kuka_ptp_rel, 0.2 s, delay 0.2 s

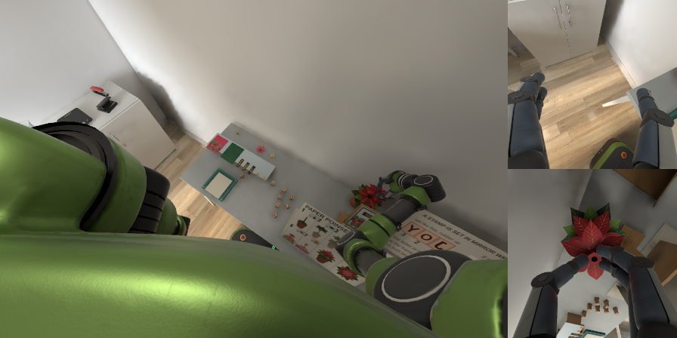R joints 38 14 88 30 -77 127, 515 -493 223, -2 -2 -100, -97 -25 3, 12, tips 0 -14 144, 12 14 146, -12 16 146. L joints 102 7 94 60 -112 33, 162 689 270, 53 46 -71, 68 -73 3, 126, tips 0 75 145, 12 -74 147, -12 -74 147. Torso joints 829. Base. Camera 91 18 1013, 41 12 -90, 29 -96 0

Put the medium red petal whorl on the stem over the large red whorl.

R: PTP_REL {A1 -0.04, A2 0.00, A3 -1.29, A4 0.13, A5 1.12, A6 -0.63}
R: GRIP(0.0)
L: PTP_REL {A1 -0.05, A2 -0.01, A3 0.01, A4 -0.02, A5 0.04, A6 0.02}
